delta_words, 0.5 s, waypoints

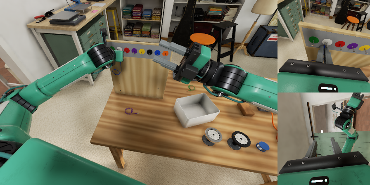R 62 190 340, -92 -25 31, -23 97 13, 44. L -112 351 603, 15 47 87, 99 1 -17, 3. Camera 684, 0 73 68, 100 0 0

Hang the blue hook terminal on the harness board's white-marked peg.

R right 0 tipaway 0 L right 4 down 2 near 2 tipright 1 close 3
